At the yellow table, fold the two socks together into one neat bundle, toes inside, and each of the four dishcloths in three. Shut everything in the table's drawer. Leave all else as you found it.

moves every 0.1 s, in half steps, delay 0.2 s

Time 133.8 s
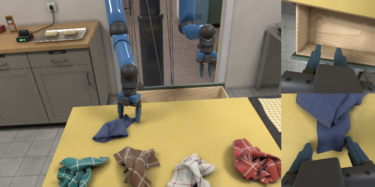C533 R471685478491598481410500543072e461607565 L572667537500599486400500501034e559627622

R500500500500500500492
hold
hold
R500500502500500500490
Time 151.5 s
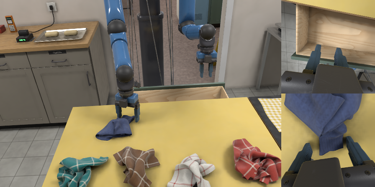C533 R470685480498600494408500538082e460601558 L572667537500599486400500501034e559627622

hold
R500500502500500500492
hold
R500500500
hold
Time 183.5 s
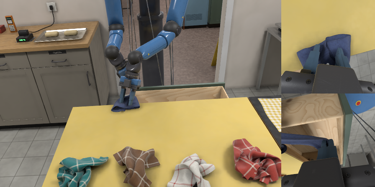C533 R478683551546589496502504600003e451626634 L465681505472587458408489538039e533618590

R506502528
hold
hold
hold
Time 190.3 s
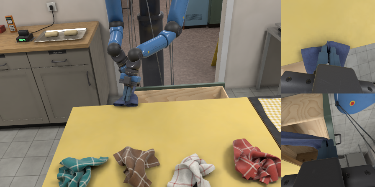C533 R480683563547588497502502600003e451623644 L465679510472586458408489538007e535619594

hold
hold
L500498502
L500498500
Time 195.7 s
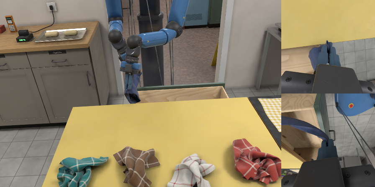C533 R479670572543590492496511599003e449619657 L469665516479590461405490529007e537621596

hold
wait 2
L498500500
hold
hold
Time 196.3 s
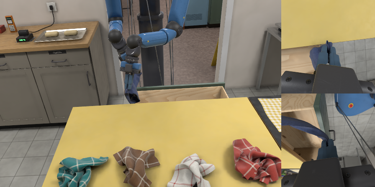C533 R479670572543590492496511599003e449619657 L469666516479590461405490529007e536621596

hold
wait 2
R492492496494494504500 L508494494502492498500
R486486492488490508500 L518490488504484498500
R480482488486486512500 L526486482504478498500
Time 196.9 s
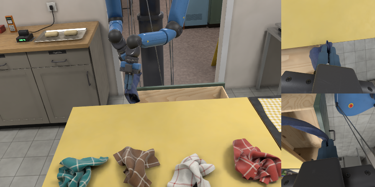C533 R479670572543590492495511599003e449619657 L469666516479590461405490528007e536621596

R474478482482480514500 L530486480506474496500
R472478478482478516500 L532486478508470496500
R474480478484478516500 L534486480508470498500
R474484476484478514500 L532488482506470498500
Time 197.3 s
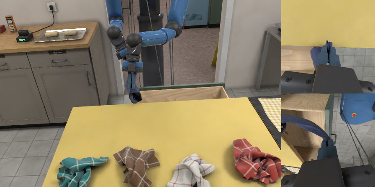C533 R473665568535593485479523595003e450619656 L476662511489592463401491507007e535619592

R476490474486478514500 L532494484506470498500
R476494472488478514500 L532496486508470500500
R476498470488478514500 L532498488508470500500
R476500468490478514500 L532498488508470500500
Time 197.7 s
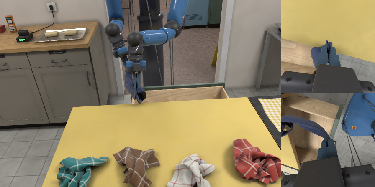C533 R469663563528594481463529588003e450620654 L482661508497594466401492486007e534618590

R476500464492476514500 L532498488508470500500
R478498462492476516500 L532500490508470500500
R478498460494478516500 L532500490508470500500
R478500458496476516500 L530500492508468502500
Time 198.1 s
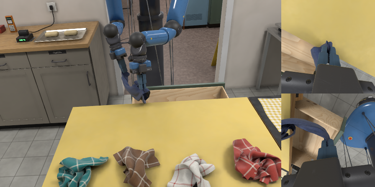C533 R462663555521595478442530576003e452623646 L490661505505596473408494461007e534616585

R478500458496476516500 L528500492508468502500
R482500456496476516500 L526500494508470502500
R484498456498476514500 L526498496508470504500
R484498456498476512500 L522498496506470504500
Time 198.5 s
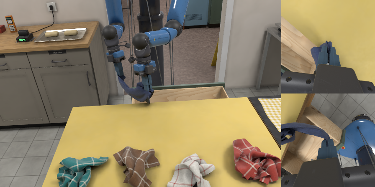C533 R458663545513597479426524563003e451625635 L496661503509598481420496440007e534614581

R486500454498476512500 L520498498506470504500
R488500454500476512500 L518500500506472504500
R490498454502476510500 L516500502506472504500
R490498454502474510500 L514500502506470506500
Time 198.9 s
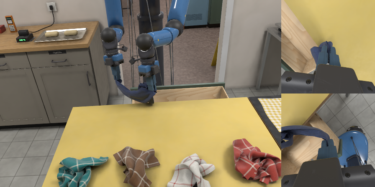C533 R455663536509598480415518550003e451626627 L501660502509599487434496425007e535613579

R490500452500474510500 L514498502506470506500
R492500450502476508500 L514498502506470506500
R492498450502476508500 L514498502504470506500
R492498448502474510500 L512500504504470506500
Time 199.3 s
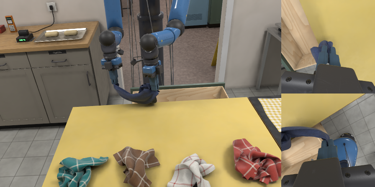C533 R453663526505598482406511533003e451626615 L504661503508599493453498412007e536613577

R492498448504474508500 L510500506504470506500
R494498448504476508500 L508500508504470506500
R496500448504476508500 L506500508504472506500
R498500458504480506500 L506500506504476506500
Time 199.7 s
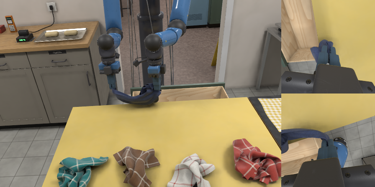C533 R451663514502599486401504514003e451624601 L506661504504600498475499403007e538613576

R500498472504486504500 L504498506502484504500
R500498486 L502498504500492502500
hold
hold
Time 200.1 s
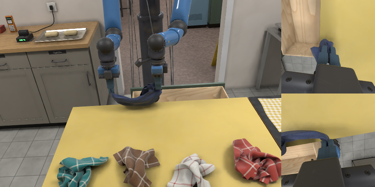C533 R450663506500599490400500501003e451621591 L507661505500600500490500401007e540613577

hold
hold
B501500500
B505500500
B511500500
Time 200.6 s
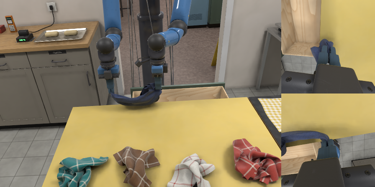C533 R450663506500599490400500501003e451621590 L507661505500600500490500400007e540614577

B518500500
B524500500
R500502494 B528500500
B529500500
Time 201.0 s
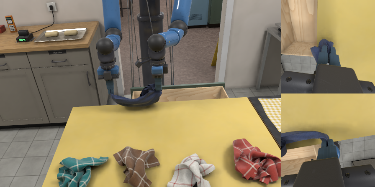C533 R450663500500599489400500501003e451621583 L507660500500600500490500400007e540614570

B527500499
B523500499
B517500500
B510500500
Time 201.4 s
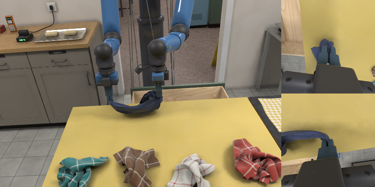C533 R450663488500599490400500501003e451621573 L507661487500600500490500400007e539614560

hold
hold
hold
hold
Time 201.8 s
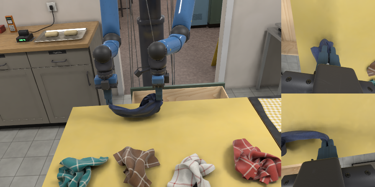C533 R450663483500599490400500501003e451621568 L507661482500600500490500400007e539614555

hold
R500514498 L500514498
R502526500 L500528500
R502538502 L500538502
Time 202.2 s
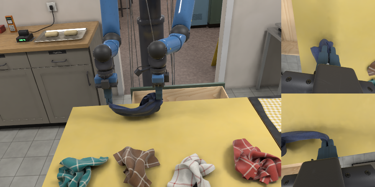C533 R450663484500599490400500501003e451621568 L507660483500600500490500400007e539614555

R502544500 L500546502
R504550500 L500552500
R504550500 L500550500
R502538500 L500538500
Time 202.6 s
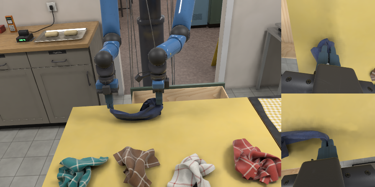C533 R450672484500599490400500501003e451622570 L507670483500600500490500400007e540614556

R502524500 L500526500
R500512502 L500514500
hold
hold
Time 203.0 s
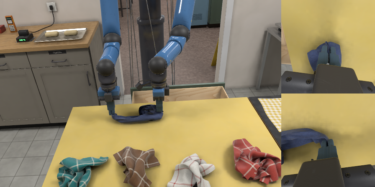C533 R451680484500599490400500501003e451622570 L507678483500600500490500400007e540614556

R500500500
L500500500500500500497
hold
L500502500500500500505
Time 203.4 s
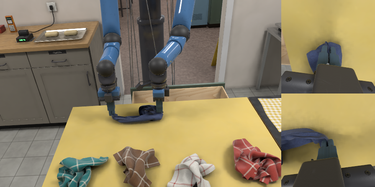C533 R451680484500599490400500501003e451622570 L507678483500600500490500400007e540614556

hold
L500502502500500500513
L500502500
L500502500
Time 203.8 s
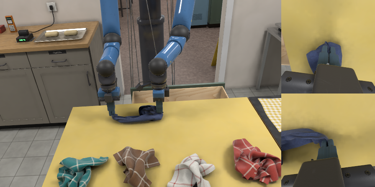C533 R451680484500599490400500501003e451622570 L507679483500600500490500400009e540614556

hold
L500500500500500500508
hold
L500498500500500500503
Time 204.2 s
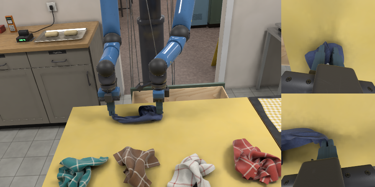C533 R451680484500599490400500501003e451622570 L507679483500600500490500400027e540614556

L502496500
L502492500
L502480502
L504466502
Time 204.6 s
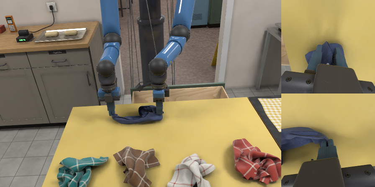C533 R451680484500599490400500501003e451622570 L507678483500600500490500400030e540614556

L504462500
L504466500
L506472500500502500500
L506478500500504500503
